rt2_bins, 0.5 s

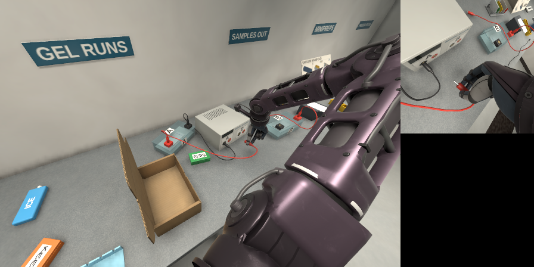R 225 -536 123, 2 37 -93, -6 -93 -37, 8, tips 12 27 104, 20 48 105, 5 48 105, -9 36 47, -18 35 42. Base. Head -50 40. Camera 104 -69 543, 49 -58 -65, -77 -64 0

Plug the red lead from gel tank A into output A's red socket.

0 111 115 78 142 132 110 255 128 128 128 128 128 128 128 128 128 128 128 128 128 128 128 128 128 128 128 128
